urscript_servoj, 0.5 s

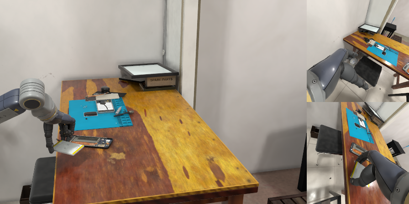R joints 85 34 -19 85 49 -103 -63, 317 -552 60, 1 0 -100, 98 21 1, 59, tips 15 9 125, 23 83 126, 6 84 125, -10 43 56, -22 42 51. L joints 22 36 -36 130 35 -100 68, 420 29 247, 5 -69 -72, -99 -12 5, 96, tips 15 12 123, 21 -106 124, 4 -106 125, -13 -107 122, -28 -104 102. Torso joints 512. Camera -388 -1362 583, 79 51 -35, 54 -84 1
servoj([1.4758, 0.5902, -0.3243, 1.4878, 0.8513, -1.8041, -1.0916]) # right
rq_move(98) # right
set_thumb([0.015, 0.009, 0.125]) # right
set_index([0.023, 0.083, 0.126]) # right
set_middle([0.006, 0.084, 0.125]) # right
set_ring([-0.010, 0.043, 0.056]) # right
set_little([-0.022, 0.042, 0.051]) # right
servoj([0.3823, 0.6305, -0.6316, 2.2652, 0.6133, -1.7446, 1.1833]) # left
rq_move(0) # left
set_thumb([0.015, 0.012, 0.123]) # left
set_index([0.021, -0.106, 0.124]) # left
set_middle([0.004, -0.106, 0.125]) # left
set_ring([-0.013, -0.107, 0.122]) # left
set_little([-0.028, -0.104, 0.102]) # left
set_torso([0.512])

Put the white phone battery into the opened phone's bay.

servoj([1.4209, 0.4831, -0.3037, 1.6495, 0.6687, -1.6622, -0.7537]) # right
rq_move(136) # right
set_thumb([0.016, 0.024, 0.123]) # right
set_index([0.023, 0.076, 0.125]) # right
set_middle([0.006, 0.077, 0.124]) # right
